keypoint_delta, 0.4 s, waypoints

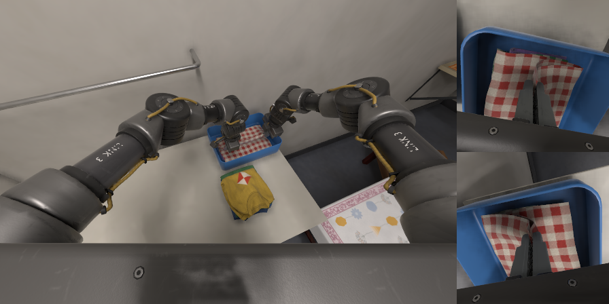R 195 669 564, -10 96 24, 35 26 -90, 3. L -3 670 485, -10 97 24, -36 -26 90, 3. Base. Head 0 56. Camera 759, 0 83 56, 100 0 0

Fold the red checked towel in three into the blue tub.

R501503496502502499506503491 L501503497502502497505502489 B499500500
